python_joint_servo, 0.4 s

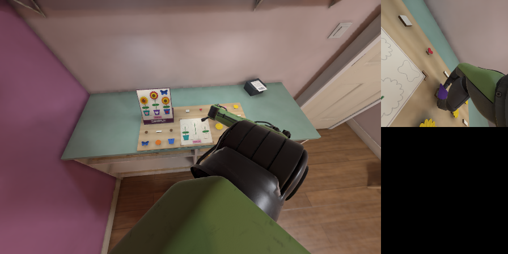R joints -13 46 83 -57 49, 348 -581 32, -23 -32 -92, 76 -65 4, 19, tips 15 23 124, 15 70 125, 7 45 65, -10 42 58. Torso joints 814. Base. Head -46 57. Camera 98 -50 756, 37 -39 -84, -72 -69 0
arm.servo_j([-0.229, 0.800, 1.441, -1.003, 0.852])
arm.gripper.move(0.019)
arm.move_thumb(0.015, 0.023, 0.124)
arm.move_index(0.015, 0.070, 0.125)
arm.move_middle(0.007, 0.045, 0.065)
arm.move_ring(-0.010, 0.042, 0.058)
torso.move(0.814)
base.move(0.000, 0.000, 0.000)
head.move(-0.807, 1.003)

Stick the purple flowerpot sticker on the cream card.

arm.servo_j([-0.258, 0.834, 1.506, -1.045, 0.873])
arm.gripper.move(0.004)
arm.move_thumb(0.015, 0.029, 0.123)
arm.move_index(0.016, 0.063, 0.124)
arm.move_middle(0.007, 0.044, 0.066)
